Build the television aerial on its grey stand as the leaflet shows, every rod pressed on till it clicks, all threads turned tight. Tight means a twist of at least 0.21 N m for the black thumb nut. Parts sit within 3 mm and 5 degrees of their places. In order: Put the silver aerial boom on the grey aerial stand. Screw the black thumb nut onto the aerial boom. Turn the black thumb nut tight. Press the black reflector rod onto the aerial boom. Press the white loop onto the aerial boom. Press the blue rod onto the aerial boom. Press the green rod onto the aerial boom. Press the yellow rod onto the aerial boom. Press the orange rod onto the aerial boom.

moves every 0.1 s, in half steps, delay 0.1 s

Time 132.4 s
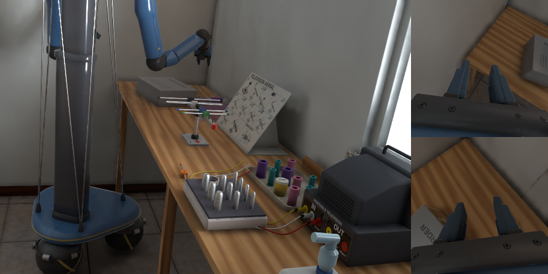C519 R514605883511571569599500484046e452594794 L356587907562557554566500424034e326598809

R561570461513480498500
R561572461513480498500
R559570460511480499500
R546566467508482501500
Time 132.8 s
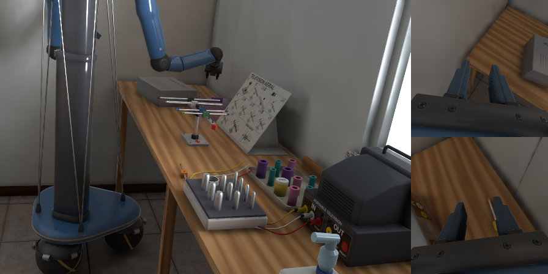C519 R528621874501564577600500499046e458593791 L356587907562557554566500424034e326598809

R531560476508486501500
R514552488504490499500
R503540497501494498500
R497520501
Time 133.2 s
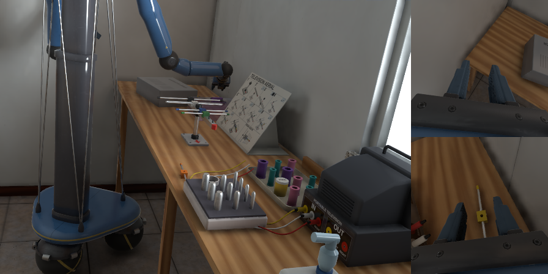C519 R536635868491559580599501510046e467589791 L356587907562557554566500424034e326598809

R498504499500500500500
R498500499
hold
R499502502
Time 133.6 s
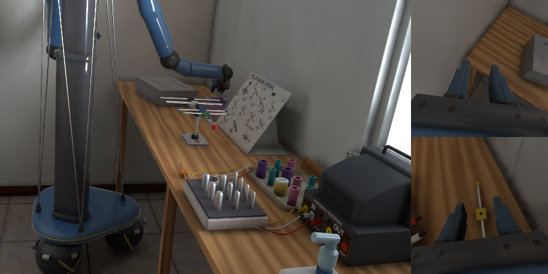C519 R535637868491559580599500512046e468589792 L356587907562557554566500424034e326598809

R498516508
R495530515
R491538520
R494540519
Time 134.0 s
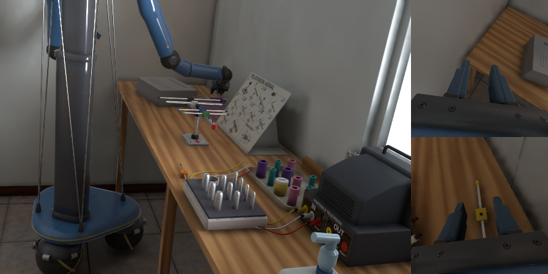C519 R535641870490559580599500512046e469588793 L356587907562557554566500424034e326598809

R496536511
R499532504
R500524500
R501514498
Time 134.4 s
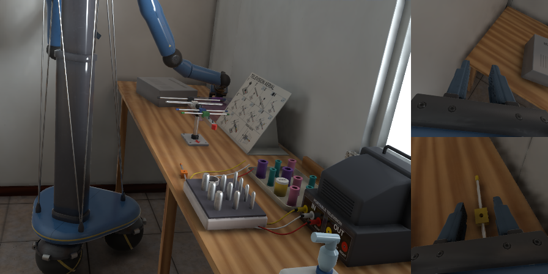C519 R534649873490559580599500512046e471587795 L356587907562557554566500424034e326598809

R501506498
hold
hold
R500500500500500500460
R500500500500500500460
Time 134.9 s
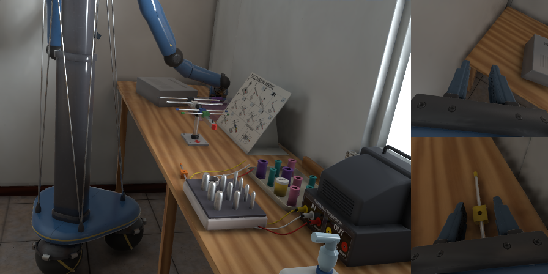C519 R534651873491559580599500512046e472586795 L356587907562557554566500424034e326598809

R500498500500500500460
hold
hold
R498500499500500500470
hold
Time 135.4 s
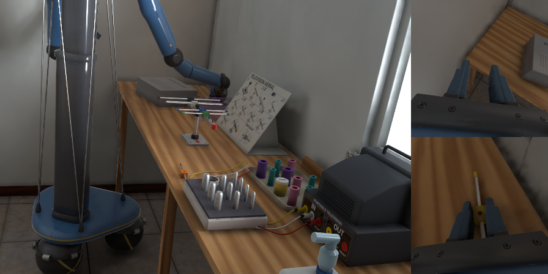C519 R534651873491559580599500512022e472586795 L356587907562557554566500424034e326598809

hold
hold
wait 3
R500484500
R500466500
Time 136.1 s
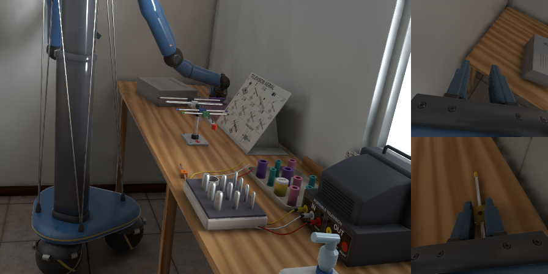C519 R534651873491559580599500512021e472586795 L356587907562557554566500424034e326598809

R500444500
R500428500
R500412500
R500398500
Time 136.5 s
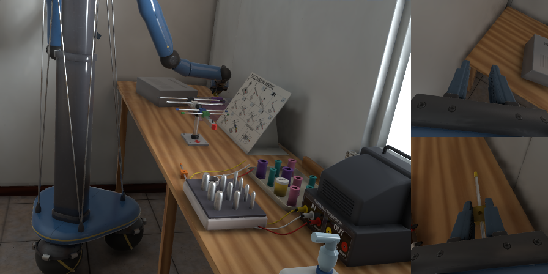C519 R534638873491559580599500511021e468589793 L356587907562557554566500424034e326598809

R500394500
R499394502
R499394502
R500396500
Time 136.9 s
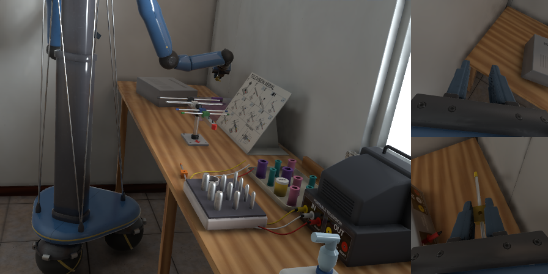C519 R534615873491559580599500511021e467589793 L356587907562557554566500424034e326598809

R500406500
R500422500
R499440502
R500460500
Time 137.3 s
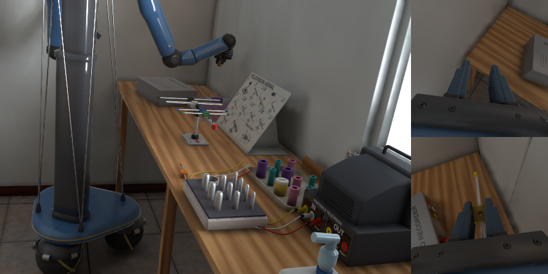C519 R534595873491559580599500511021e470587794 L356587907562557554566500424034e326598809

R500478500
hold
hold
hold
B498500497
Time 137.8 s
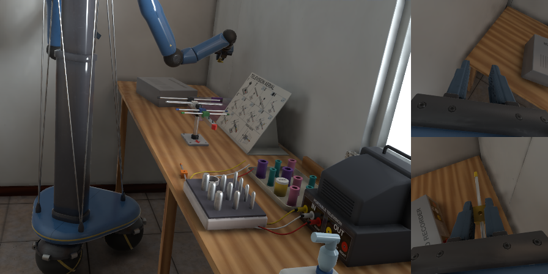C519 R534591873491559580599500512021e472586795 L356587907562557554566500424034e326598809

B492500490
B483500478
B474500467
B466501456
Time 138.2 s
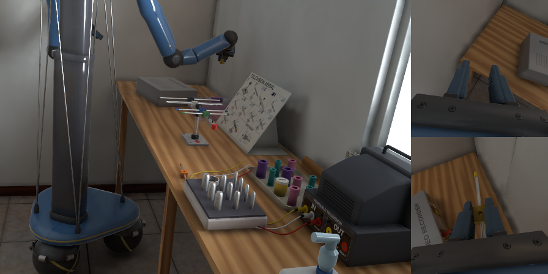C519 R537592862494560580600500507021e472586789 L361588904564558550562499421034e327598807

B459501447
B454502440
B449502434
B446503428
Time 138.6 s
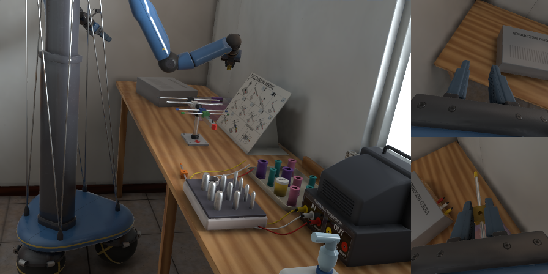C519 R545592814508559580600500490021e468586757 L378587885572558539548500412034e328598798

B443504424
B442504423
B442504424
B444503426
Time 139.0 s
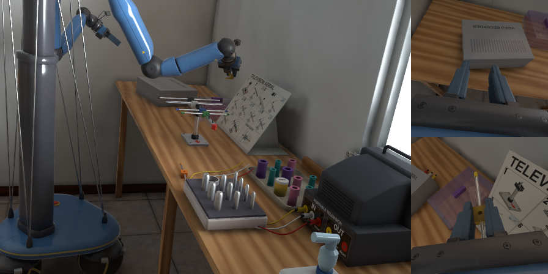C519 R542592750526559576595500467021e454586712 L396587858579558521526500404034e327598784

B447503429
B451503434
B456502441
B462501449
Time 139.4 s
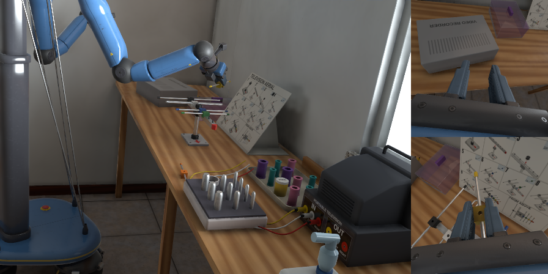C519 R525591693542559569585500448021e432586674 L406587829582557504505500400034e323598772

B469501459
B477500470
B486500481
B494500491
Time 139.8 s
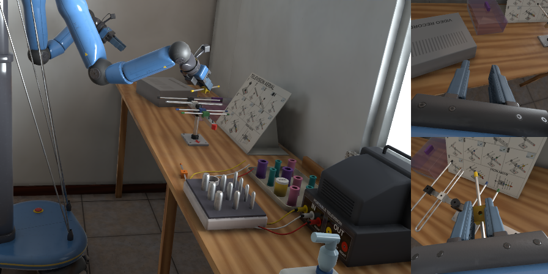C519 R511591664550559564579500439021e414587654 L408587813582557495494500400034e320598765

hold
hold
hold
hold
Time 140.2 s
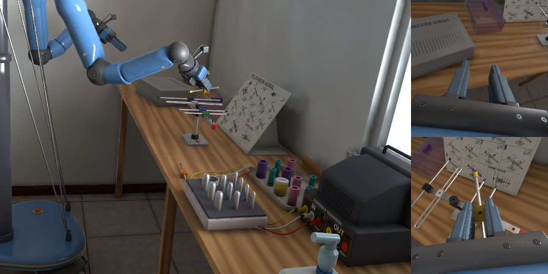C519 R512592663550559563578500438021e412586652 L410587813582558494493500400034e320598764

hold
hold
hold
hold
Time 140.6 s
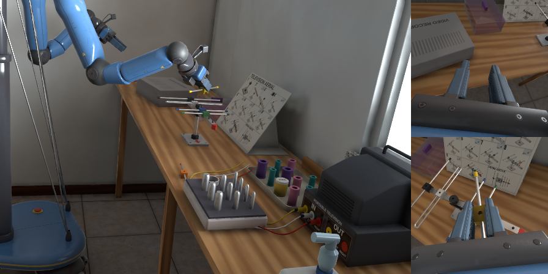C519 R511591663550559563578500438021e412586652 L409587812582557494493500400034e319598764

R511516499500516500500
R521532494500534500500
R528546492500548500500
R530554491498556499500
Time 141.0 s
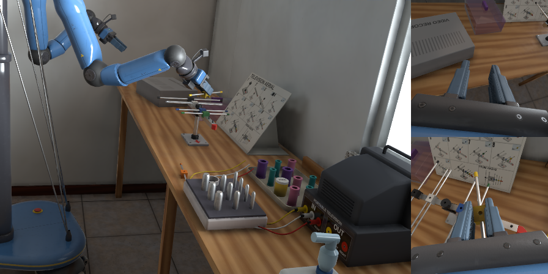C519 R514596662560559554567501426021e409588654 L409587813582557494493500400034e319598764

R528554490498554499500
R522546490498546499500
R513538494500534500500
R506530496500522500500
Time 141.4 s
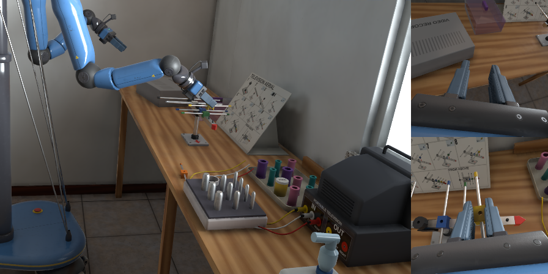C519 R520607660575560528536500407021e401592660 L409587813582557494493500400034e319598764

R501516496
hold
R500500500
R500500500500502500500
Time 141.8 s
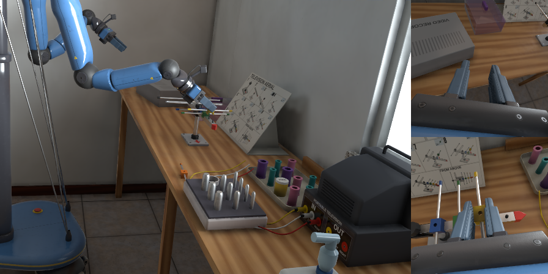C519 R520610659577560523529500404021e399593661 L409587813582557494493500400034e319598764

hold
hold
R498504499
R498510499
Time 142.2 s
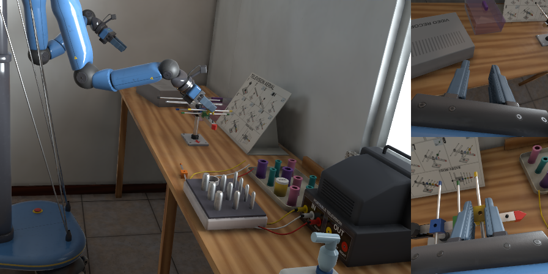C519 R520611660577560523528500404021e399593661 L409587813582557494493500400034e319598764

R498514499
R500514500
R500514500
R500514500
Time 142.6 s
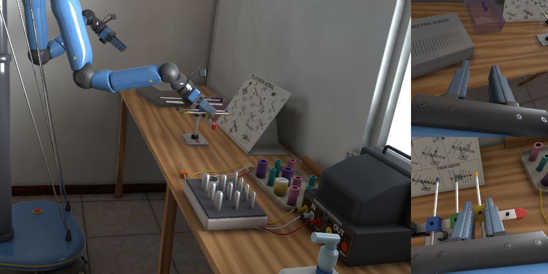C519 R520614659577560523528500404021e398594662 L409587813582557494493500400034e319598764

R500512500
R500510500
R500508500
hold
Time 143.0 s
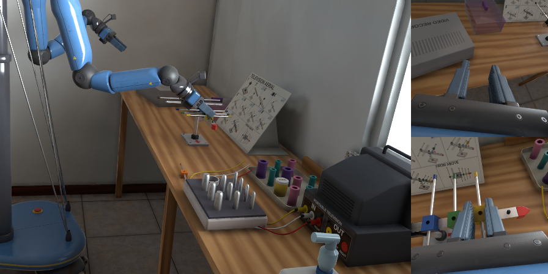C519 R520616660577560523528500404021e397594662 L409587813582557494493500400034e319598764

hold
hold
R500512500
R500526500
R498536499
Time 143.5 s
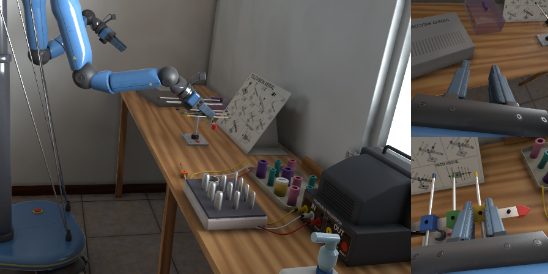C519 R520617659577560523528500404021e397594662 L409587813582557494493500400034e319598764

R500546500
R499548502
R499542502
R499526502
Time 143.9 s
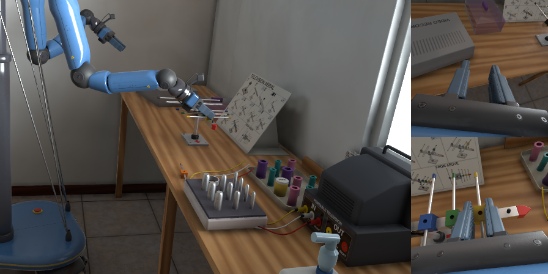C519 R520617659579556523528499404021e397594662 L408587813582557494493500400034e319597764

R499508502
R499500502500498506500
R499494502
hold
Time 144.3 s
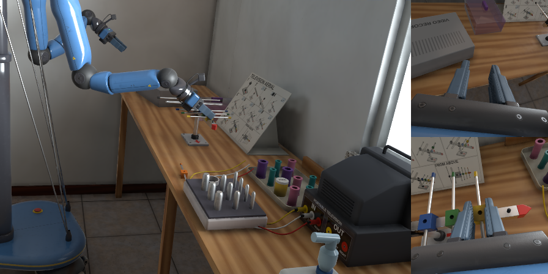C519 R520618659578559523528500404021e397594662 L409587813582557494493500400034e320598764

hold
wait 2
R500494500500500500513
R500496500
hold
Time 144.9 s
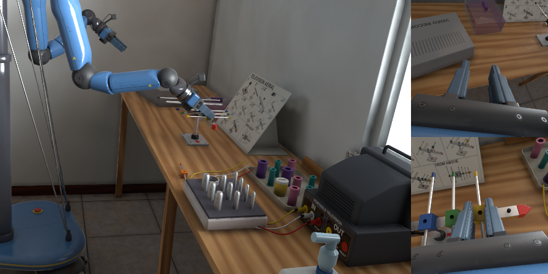C519 R520618659578559523528500404021e397594662 L409587813582557494493500400034e319598764

hold
hold
R497504501
hold
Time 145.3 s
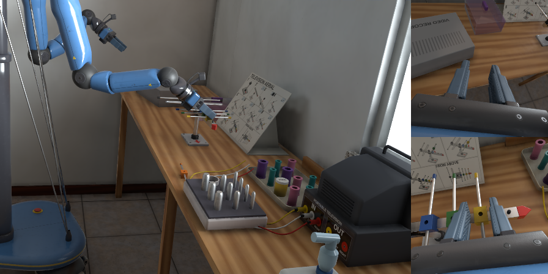C519 R520617660578559523529500404034e397594662 L409587813582557494493500400034e319598764

hold
hold
R498486499
R498468499
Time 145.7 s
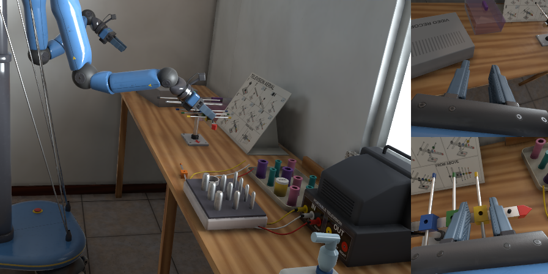C519 R520617660578559523529500404034e397594662 L409587813582557494493500400034e319598764

R489454501500494500500
R472450503500488500500
R442460504500482500500
R414474506501478498500
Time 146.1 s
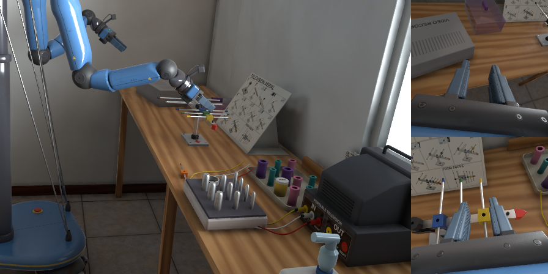C519 R517609660576559526533500405034e397594661 L409587813582557494493500400034e319598764

R401482508501474498500
R403484509503474499500
R413488508503478499500
R429490506500480500500
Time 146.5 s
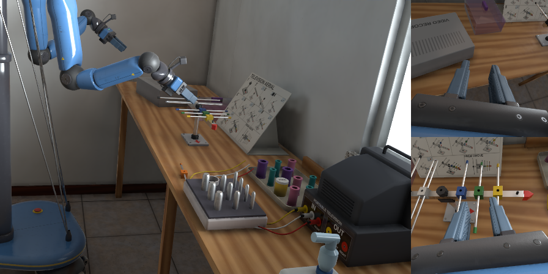C519 R500604661572558538547500412034e384597662 L409587813582557494493500400034e319598764

R446494504500484500500
R461496502502490501500
R479498501
R493498502500498500500
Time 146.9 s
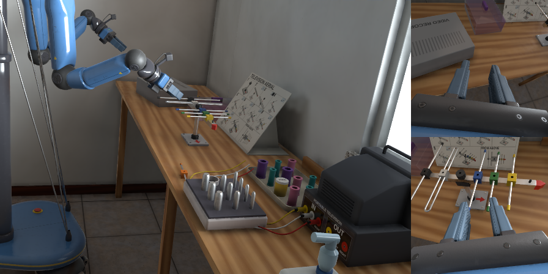C519 R484602662566557548558500419034e377598664 L409587813582557494493500400034e319598764

R500500500
hold
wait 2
R500500500 B500499500
B500496499
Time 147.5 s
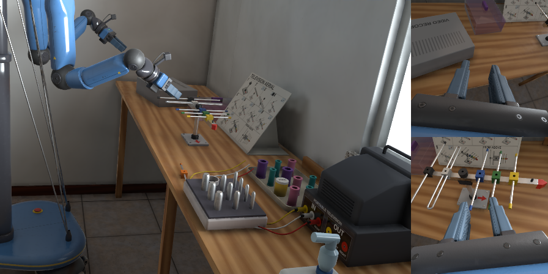C519 R484602662566557548559500419034e377598664 L409587813582557494493500400034e319598764

B499492497
B499488495
B499484494
B499479493
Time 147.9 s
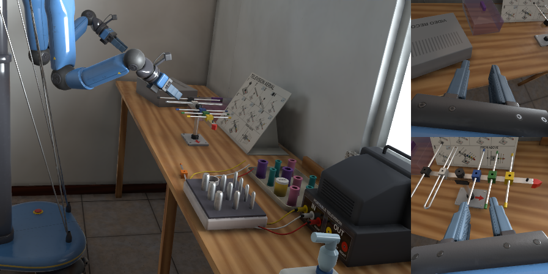C519 R485602659567557548558500419034e378598661 L411587810582557493492500400034e321598762

B499475491
B499472490
B498469488
B498465487
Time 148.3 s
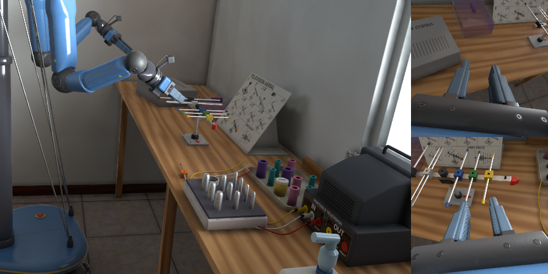C519 R488602645568557546556500417034e382598651 L419587798581557491489500401034e328598752

B498462486
B498459485
B497456484
B497453483
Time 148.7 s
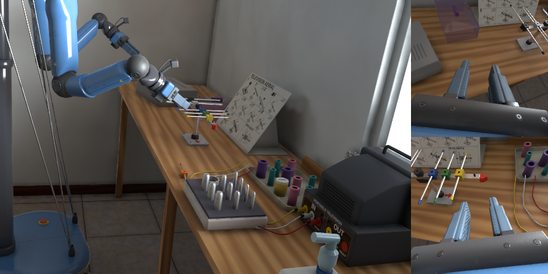C519 R493602624570557543553500415034e387598634 L431587779581557488485500401034e338598738

B497450482
B497448481
B496446480
B496445479
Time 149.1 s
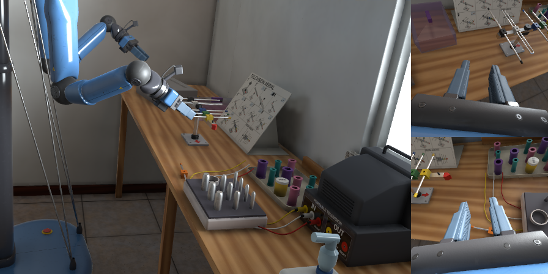C519 R499602595572557539548500412034e393598611 L445587754580557483480500402034e349598717

B496444479
B497443479
B497441479
B496440478
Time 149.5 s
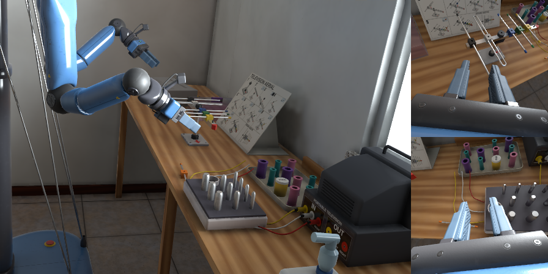C519 R502602566574557535543500410034e398598584 L457587727579557479474500403034e362598694

B496440478
B496441478
B496441478
B496441478
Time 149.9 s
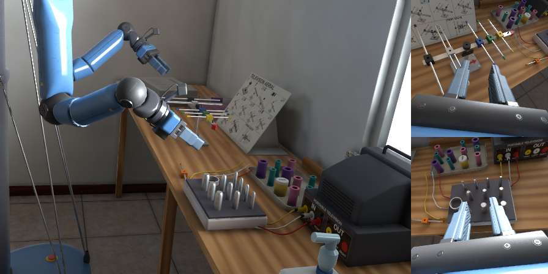C519 R505602526576557529536500407034e402598556 L472587690577557473467500406034e373598667

B496442479
B496443480
B497445480
B497446480
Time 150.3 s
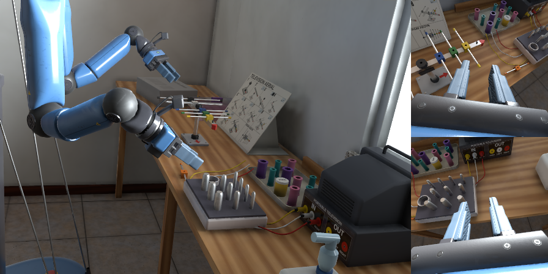C519 R504602492578557524530500405034e404598528 L482587658575557468461500408034e382598641

B497449481
B497451482
B497453483
B497455484
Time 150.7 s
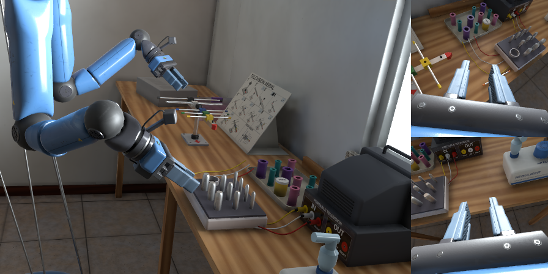C519 R502602461579557520524500403034e404598503 L490587628573558464456500410034e389598618

B497458485
B498462485
B498465487
B498469489
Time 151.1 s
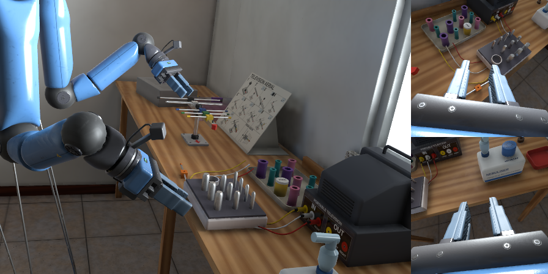C519 R499602436580557516519500402034e403598483 L495587603571557460451500413034e393598598

B499472490
B499476491
B499480492
B499484494
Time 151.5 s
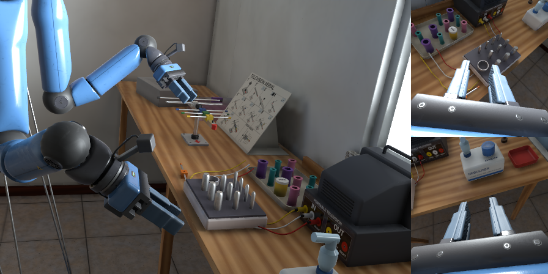C519 R496602419581557513516500401034e402598470 L497587587570557458449500414034e395598585

B499487495
B500491497
hold
hold
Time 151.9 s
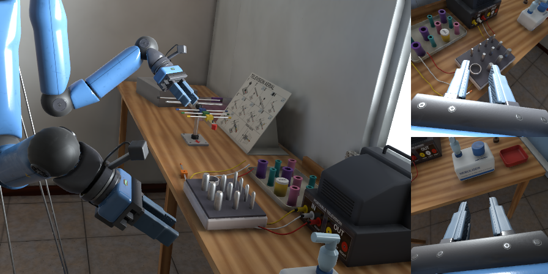C519 R494602412581557512515500401034e401598463 L498587579569557457447500415034e396598578

hold
hold
hold
hold
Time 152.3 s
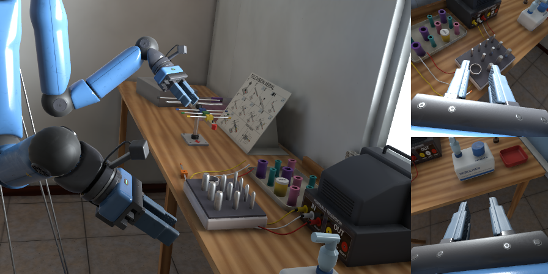C519 R494602412581557512515500401034e401598463 L499587580569557457447500415034e397598579

hold
hold
hold
L499504504500502500512
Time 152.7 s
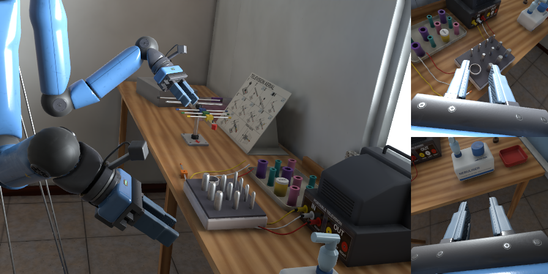C519 R494602412581557512515500401034e401598463 L498587579569557457447500415034e397598578

L499524510500512500500
L500548519502526501500
L500574532501538503500
L500590540501544503500
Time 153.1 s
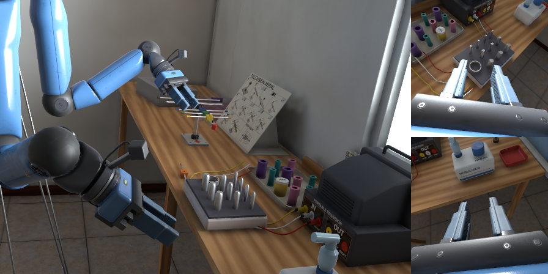C519 R494602412581557512515500401034e401598463 L498593581565558450439500421046e398597580

L499596544501548503500
L497596543504550501500
L497596543504548501500
L495594541504548501500
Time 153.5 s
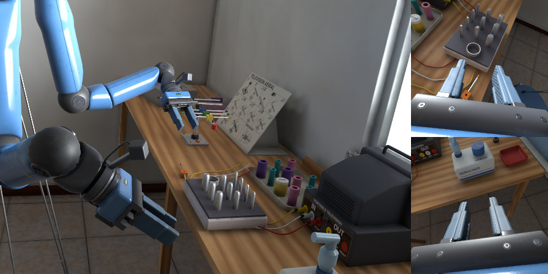C519 R494602412581557512515500401034e401598463 L498613591542559431415500447046e408595588

L496586532504542501500
L495574523504534501500
L494558511504524501500
L497542503504512501500
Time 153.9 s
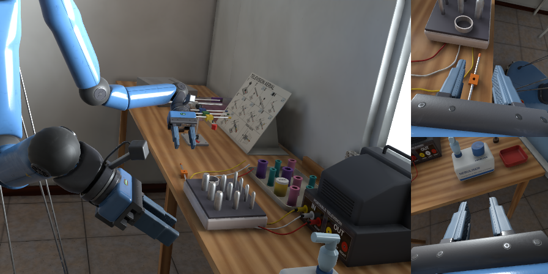C519 R494602412581557512515500401034e401598463 L497632598519560422403500477046e421590597

L498522499502504501500
hold
hold
hold
